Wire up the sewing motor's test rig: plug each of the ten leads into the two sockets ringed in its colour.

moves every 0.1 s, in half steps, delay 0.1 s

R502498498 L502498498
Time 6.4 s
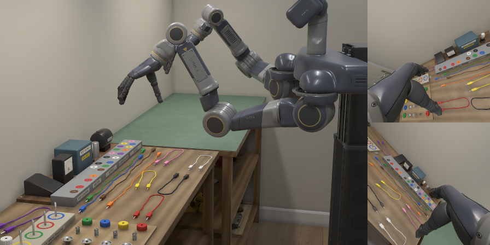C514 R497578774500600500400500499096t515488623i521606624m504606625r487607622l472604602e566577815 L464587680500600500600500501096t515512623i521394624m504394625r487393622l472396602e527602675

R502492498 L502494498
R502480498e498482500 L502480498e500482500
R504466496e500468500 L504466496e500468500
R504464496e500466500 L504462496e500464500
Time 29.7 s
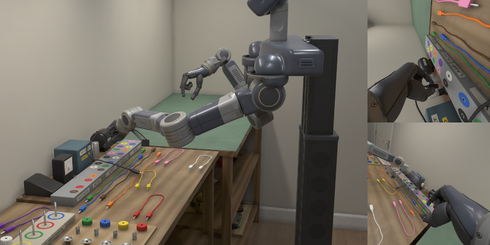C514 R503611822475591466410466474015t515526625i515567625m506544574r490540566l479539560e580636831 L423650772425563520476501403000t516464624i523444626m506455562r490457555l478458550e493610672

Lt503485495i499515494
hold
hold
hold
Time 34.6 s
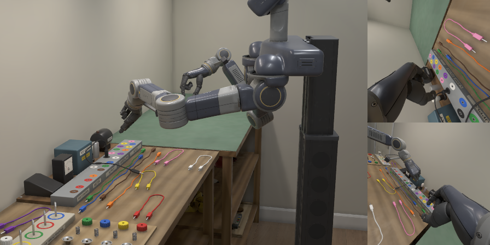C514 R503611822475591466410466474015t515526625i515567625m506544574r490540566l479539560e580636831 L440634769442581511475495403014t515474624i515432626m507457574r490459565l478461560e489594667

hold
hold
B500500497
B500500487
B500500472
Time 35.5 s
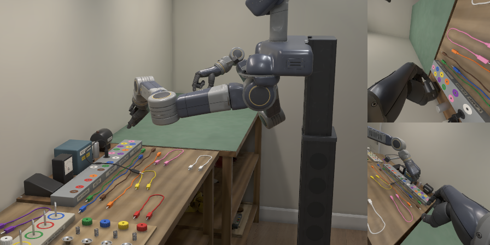C514 R518611834471591470407466487015t515526625i515567625m506544574r490540566l479539560e593636831 L448634789445581519461495408014t515474624i515433626m507457574r490460566l478461560e483594679

B499501429
B499500429
B499500432
B499500437
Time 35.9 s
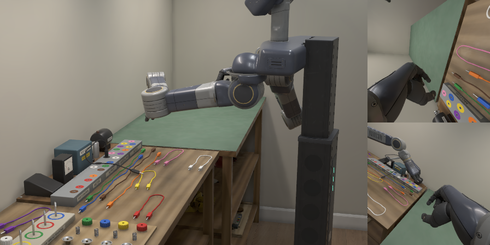C514 R543611845465591477406466508015t515526625i515567625m506544574r490540566l479539560e616636827 L465634817450581531442495418014t515474624i515433626m507457574r490460566l478461560e475594702

B500500445
B500500457
B499501470
B499500484
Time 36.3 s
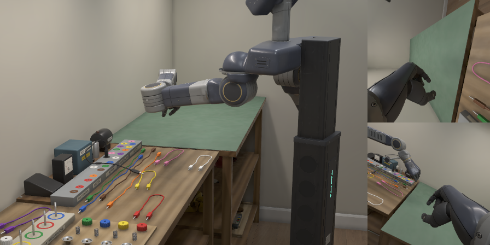C514 R562611851461591483409465522015t515526625i515567625m506544574r490540566l479539560e632636821 L481634835455581538430495428014t515474624i515433626m507457574r490460566l478461560e473594721

hold
hold
hold
hold
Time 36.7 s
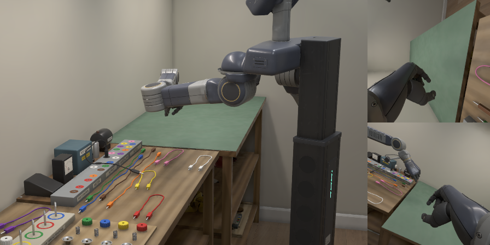C514 R564611851461591484409466524015t515526625i515567625m506544574r490540566l479539560e635636819 L483634837456581539429495430014t515474624i515433626m507457574r490460566l478461560e473594724

hold
hold
L500498496
L498498492498496496500
L492498478492490490500
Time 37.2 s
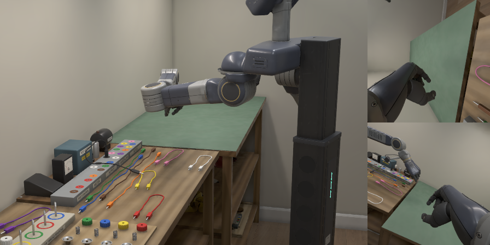C514 R565611851461591484409466524015t515526625i515567625m506544574r490540566l479539560e635636819 L483634837456581538429495429014t515474624i515433626m507457574r490460566l478461560e473594724

L484498460486484482500
L474500436480476476500
L464504414478472470500e480492448
L458506398480474468500
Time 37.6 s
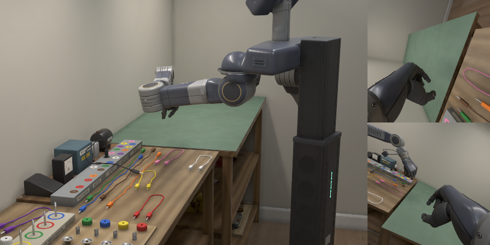C514 R565611851461591484409466524015t515526625i515567625m506544574r490540566l479539560e635636819 L479635826465591522440496420014t515474624i515433626m507457574r490460566l478461560e471593720

L454510390482476470500
L454512388484476472500e488518416
L456512388486478472500e492512414
L456514386488478472500e498514412
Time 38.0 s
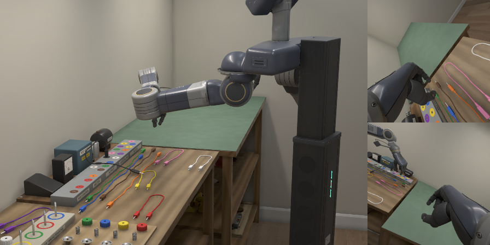C514 R564611851461591484409466524015t515526625i515567625m506544574r490540566l479539560e635636819 L470637801484599505455498410014t515474624i515433626m507457574r490460566l478461560e468595702

L454518386488478472500
L454520386490480472500
L454520388492480472500e518524424
L454524388492478470500e522520428
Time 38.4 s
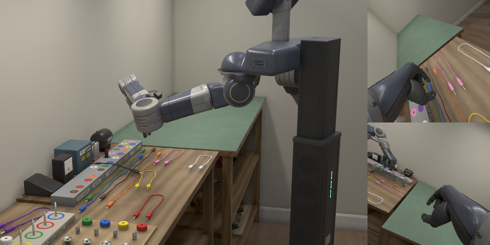C514 R564611851461591484409466524015t515526625i515567625m506544574r490540566l479539560e635636819 L461641776506600497470499405014t515474624i515433626m507457574r490460566l478461560e469600683

L454528390492476468500e524524440
L458534396494476464500e524526452
L462540406496476464500e522526464
L470546430496478468500e518526482
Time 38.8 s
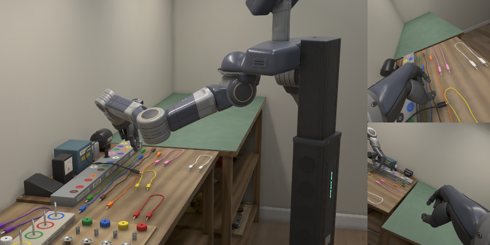C514 R564611851461591484409466524015t515526625i515567625m506544574r490540566l479539560e635636819 L452648752532595497488500401014t515474624i515433626m507457574r490460566l478461560e474606668

L480546454498482474500e512524496
L490542476498488484500
L498534490
L502520498500500500500
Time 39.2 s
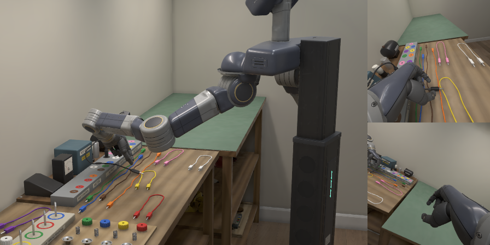C514 R564611851461591484409466524015t515526625i515567625m506544574r490540566l479539560e635636819 L448658743548588500500500400014t515474624i515433626m507457574r490460566l478461560e478611666

L502508500
hold
hold
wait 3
L502500498500502500500
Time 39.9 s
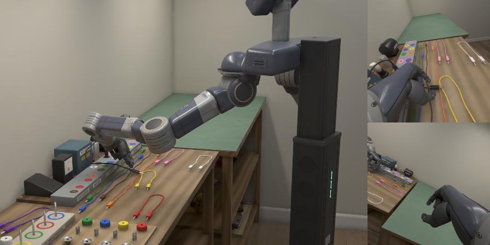C514 R564611851461591484409466524015t515526625i515567625m506544574r490540566l479539560e635636819 L448660744547588500500500400014t515474624i515433626m507457574r490460566l478461560e478613666

L504502500500506500500t500501501i500501500
L506508506500516498500t500496500i501506499m500499499r500500499l501500499
L508516508500524494500t500498500i500502500m500499500l501500500
L510522510498526494500
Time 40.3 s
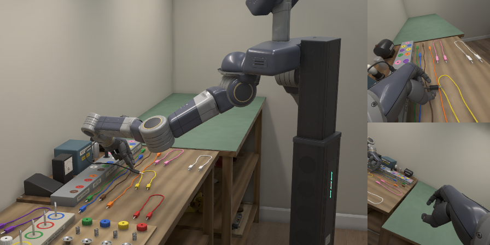C514 R564611851461591484409466524015t515526625i515567625m506544574r490540566l479539560e635636819 L449661744548588497494500400013t515474625i515434625m507457574r490460566l479461560e477613669

L508522508498524496500i500499500
L506520504500516498500
L504518500
L502514498t500499500
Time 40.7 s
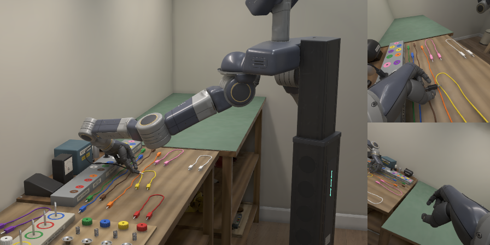C514 R564611851461591484409466524015t515526625i515567625m506544574r490540566l479539560e635636819 L450666746550586488477500403011t515472624i516435625m507456574r490460566l479461559e474612678

hold
hold
Lt500497500i500503500
Lt500496500i500504500
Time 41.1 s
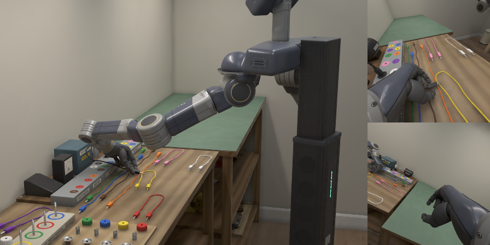C514 R564611851461591484409466524015t515526625i515567625m506544574r490540566l479539560e635636819 L450667745550586488477500403011t516471624i516435625m507456574r490460566l479461559e474613679

Lt499496500
L502500498t499496500i500504500
Lt499496500i500504500
Lt500496500i500504500
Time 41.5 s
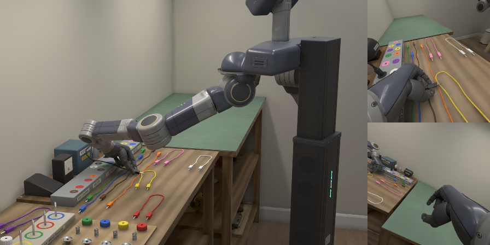C514 R564611851461591484409466524015t515526625i515567625m506544574r490540566l479539560e635636819 L450668746550586488477500403004t515466624i516440625m507456574r490460566l479461559e474613679

Lt500499500i500502500
Lt501488496i502513496m500500498r500499499l500500499
Lt503477491i505524490m500500497r500500497l500500497
Lt504470486i506530485m500500497
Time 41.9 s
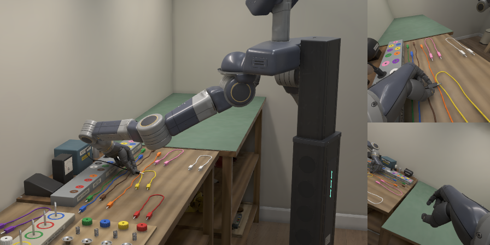C514 R564611851461591484409466524015t515526625i515567625m506544574r490540566l479539560e635636819 L450668746550586488477500403000t515464624i516442626m507456573r490460565l479461559e474613679

Lm500500497r500500497l501500497
Lm500500497r500500497l501499498
Lt503472488m500500497l501499498
Lm500500497r500500497l500500498
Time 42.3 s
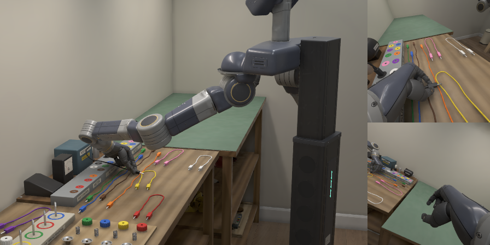C514 R564611851461591484409466524015t515526625i515567625m506544574r490540566l479539560e635636819 L450668745550586488477500403000t515463624i516442625m507456569r490460561l479460555e474613679

hold
Lt504472487m500500497r500499497l500500498
hold
Lm500500497r500499498l500499498
hold
Lm500499497r500499499l500499499
L502496498
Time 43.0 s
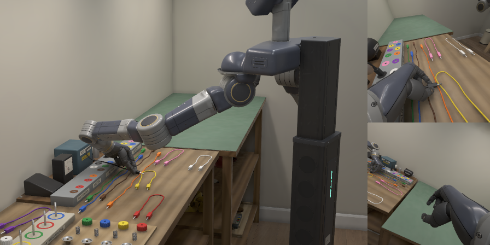C514 R564611851461591484409466524015t515526625i515567625m506544574r490540566l479539560e635636819 L450668745550586488477500403000t515463624i516442626m507455564r490459557l478459552e474613679

L502490498
L502474498500500504500r499499499e496484488
L504456498502500512500
L508440496508500526500
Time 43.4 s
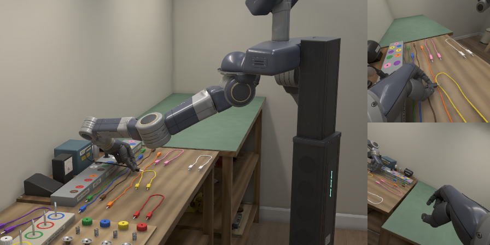C514 R564611851461591484409466524015t515526625i515567625m506544574r490540566l479539560e635636819 L450664745548587488477500403000t515463624i516442626m507455562r490458556l478459551e474612677

L510428494512498538500
L510430492512496546500e522480424
L506438494514496550500e524480432
L496448498514498552500
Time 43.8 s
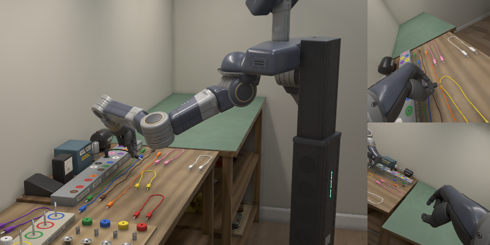C514 R564611851461591484409466524015t515526625i515567625m506544574r490540566l479539560e635636819 L451650745519598496479501402000t515463624i516442626m507455562r490458556l478459551e478608663

L482456502514498552500
L466466506512496552500
L450478510512496552500e514502480
L436488514512496552500e512510490
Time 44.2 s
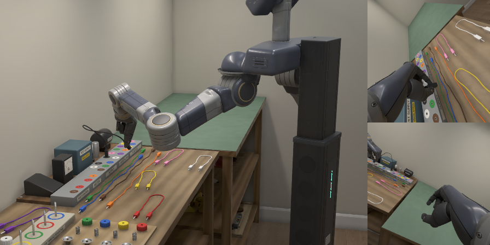C514 R564611851461591484409466524015t515526625i515567625m506544574r490540566l479539560e635636819 L443641746479598506481502402000t515463624i516442626m507455562r490458556l478459551e483606653

L428498516512496554500e512522498
L428508518512496554500e514532502
L432520516512496552500e516540506
L446530512510496546500
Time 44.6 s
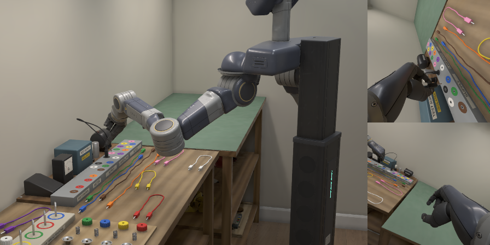C514 R564611851461591484409466524015t515526625i515567625m506544574r490540566l479539560e635636819 L426641750442581513483503401000t515463624i516442626m507455562r490458556l478459551e485610652

L464540508508498536500
L482542504504498522500
L494536502502498510500
L500522500
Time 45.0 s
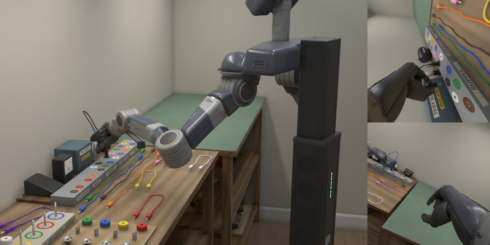C514 R564611851461591484409466524015t515526625i515567625m506544574r490540566l479539560e635636819 L418648752425565514484504401000t515463624i516442626m507455562r490458556l478459551e490620653

L502510498
L502502498500500500500
hold
hold
hold
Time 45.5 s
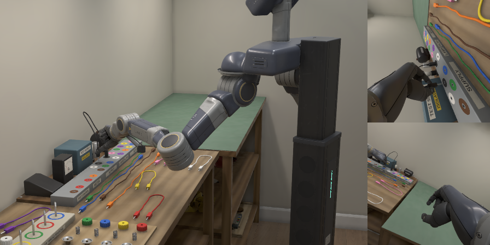C514 R564611851461591484409466524015t515526625i515567625m506544574r490540566l479539560e635636819 L418651752425564515484504401000t515463624i516442626m507455562r490458556l478459551e491622654

hold
L502504500
L502510502
L502510502
L502506500
L502508498
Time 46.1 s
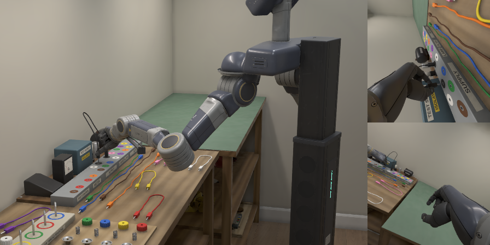C514 R564611851461591484409466524015t515526625i515567625m506544574r490540566l479539560e635636819 L418652752425564515484504401000t515463624i516442626m507455562r490458556l478459551e492623654

L502510498
hold
hold
hold
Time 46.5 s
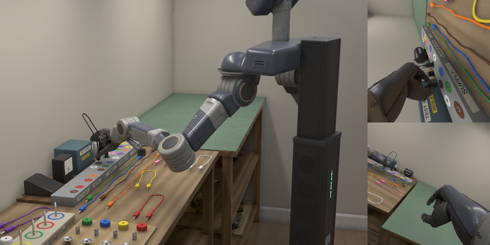C514 R564611851461591484409466524015t515526625i515567625m506544574r490540566l479539560e635636819 L418654752425564515484504401000t515463624i516442626m507455562r490458556l478459551e492624655

hold
hold
L498504498494500486500t506461478i509540475m500500501r500499500
L496508496488502472500t507457473i510543470
L496510496486500468500t507456472i510544469
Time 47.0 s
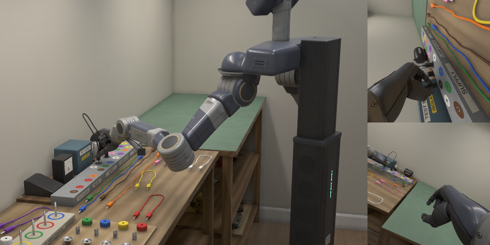C514 R564611851461591484409466524015t515526625i515567625m506544574r490540566l479539560e635636819 L418654752427567514484503401000t515462624i516442625m507455562r490458556l478459551e490622655

L496514494488500468500i511545468
L498520490492500478500t508461476i512548467m500500499
L500524488t509463476i511550468
L500526486e504504498
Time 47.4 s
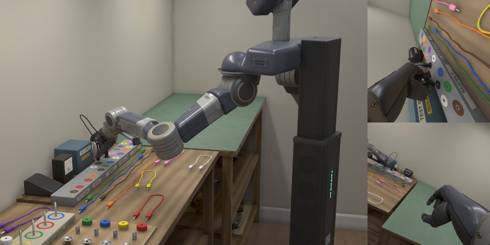C514 R565611851461591484409466524015t515526625i515567625m506544574r490540566l479539560e635636819 L418656752442581509484499401000t510455621i515436626m507454563r490457556l478459551e484615658

L500532484e506504496
L498534482
L496530484
hold
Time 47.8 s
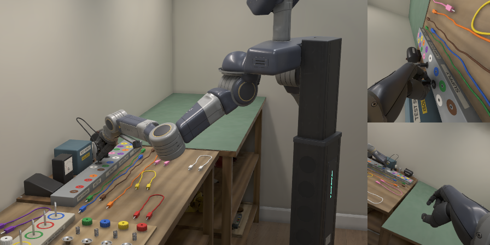C514 R565611851461591484409466524015t515526625i515567625m506544574r490540566l479539560e635636819 L418658751443581509484500401000t510451619i515433627m507455562r490457556l478459551e485616658

L498522488
Lt510471480i513556467
hold
hold
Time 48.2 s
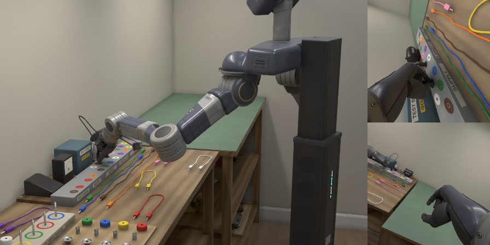C514 R565611851461591484409465524015t515526625i515567625m506544574r490540566l479539560e635636819 L418660750442581509484500401000t513448618i514430627m507455562r490457556l478459551e485617657

hold
L498516494t507474482i512555470
L500512498t505483490i509548478m500501503r500501502l500500501
L502508508498500500500t503505502i504526493m499501506r501503504l501503503
L504502518500500500500t501520506i501509498m499502508r500502508l501503506
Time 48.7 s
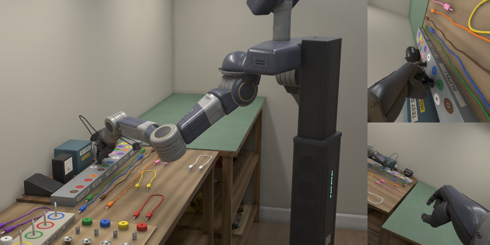C514 R565611851461591484409465524015t515526625i515567625m506544574r490540566l479539560e635636819 L418660750443581509484500401000t513448618i514430627m507455563r490457557l478459551e485617657

L502492516500496500500t502521505i501503499r500501508l501501507
L498482510500492502500t501515503i500499500m500500503r500500506l500500505
L498474506500490504500i499495500m500500502
L498474502500490504500t500502500m500500502r500500501
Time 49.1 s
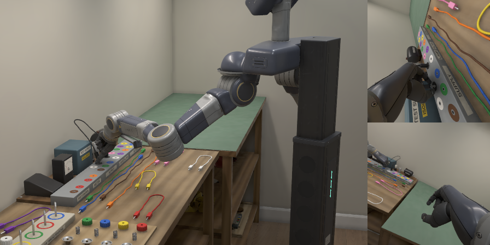C514 R564611851461591484409466524015t515526625i515567625m506544574r490540566l479539560e635636819 L418658753442581508487500401008t515470624i516437625m506457571r490460565l479461559e484616659

L498482500502492502500i500498500m500500502
L498490500m500500502
L500496500500498500500m500500502
hold
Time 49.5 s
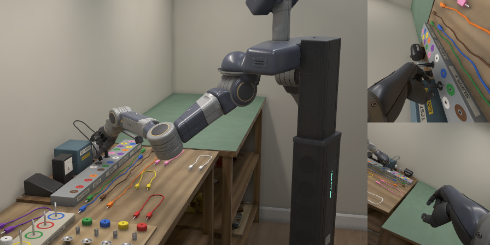C514 R564611851461591484409466524015t515526625i515567625m506544574r490540566l479539560e635636819 L417654754440580505492501400011t515472624i515435625m506457573r490460566l478461559e483615659

hold
hold
hold
L500498498
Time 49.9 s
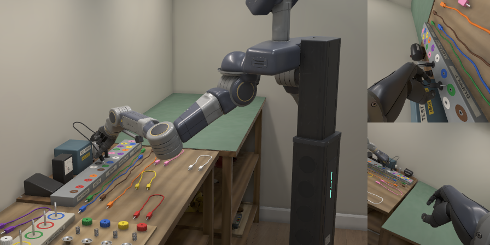C514 R564611851461591484409466524015t515526625i515567625m506544574r490540566l479539560e635636819 L417654754440580505493500400011t515472624i516435625m506457574r490460566l478461559e483615659

hold
hold
hold
L502500498500502498500
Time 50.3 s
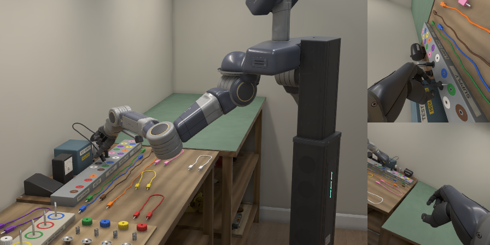C514 R564611851461591484409466524015t515526625i515567625m506544574r490540566l479539560e635636819 L417654754440580505493500400011t515472624i516435625m506457574r490460566l478461559e483615659

L502500496500506494500
L502500494498514488500e486480504
L502498494496522482500
L502498496496524480500
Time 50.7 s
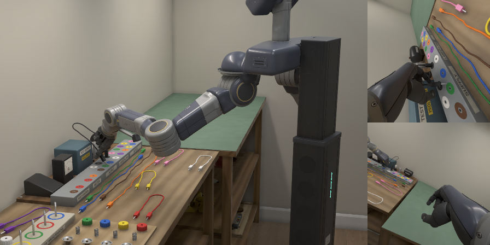C514 R564611851461591484409466524015t515526625i515567625m506544574r490540566l479539560e635636819 L417654753446584508485500401011t515472624i516435625m506457574r490460566l478461559e482613660

L504500496496524478500t500501500i499499500
L504500496494524478500
L504498496492526478500
L504498496492526480500
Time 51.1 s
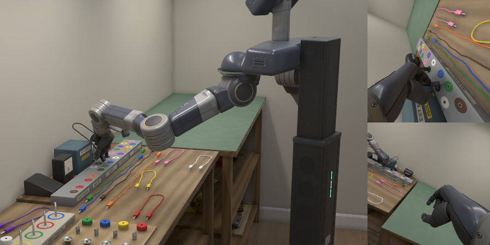C514 R564611851461591484409466524015t515526625i515567625m506544574r490540566l479539560e635636819 L418655753463592513467500406012t515472624i515434625m506457574r490460566l478461559e478610665

L504500496492524480500
L504500496490524480500
L502500498490522482500
L502498500492516488500
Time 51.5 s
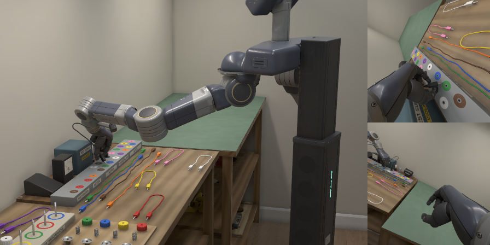C514 R564611851461591484409466524015t515526625i515567625m506544574r490540566l479539560e635636819 L419655752480597512449500414012t515473624i515434625m506457574r490460566l478461559e472606675

L504498498494510494500
hold
hold
hold
hold
